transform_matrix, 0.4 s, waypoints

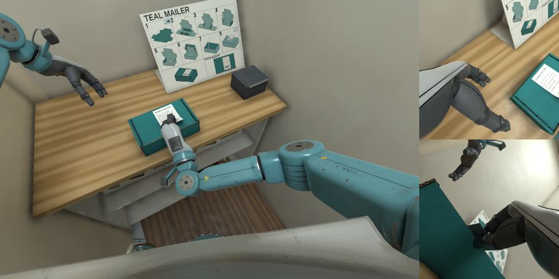R 509 65 927, 89 3 -46, 43 26 86, 0, tips 15 43 124, 22 54 125, 4 54 124. L 578 279 1015, -38 -41 -83, -90 -5 44, 87, tips 15 4 124, 21 -98 126, 5 -98 125. Base. Head -8 57. Camera 123 -10 1396, 55 -8 -83, -14 -99 0
right matrix: -0.143 0.433 0.890 0.509 0.965 0.261 0.028 0.065 -0.220 0.863 -0.455 0.927; gripper: 0.000; thumb: 0.015 0.043 0.124; index: 0.022 0.054 0.125; middle: 0.004 0.054 0.124
left matrix: 0.222 -0.897 -0.383 0.578 -0.909 -0.049 -0.413 0.279 0.352 0.440 -0.826 1.015; gripper: 0.087; thumb: 0.015 0.004 0.124; index: 0.021 -0.098 0.126; middle: 0.005 -0.098 0.125
base: 0.000 0.000 0.000
head: -0.137 0.987

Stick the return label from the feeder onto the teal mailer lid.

right matrix: -0.195 0.596 0.779 0.514 0.958 0.286 0.021 0.066 -0.210 0.750 -0.627 0.931; thumb: 0.015 0.042 0.124; index: 0.021 0.055 0.125; middle: 0.003 0.054 0.124
left middle: 0.005 -0.098 0.126
head: -0.134 0.987
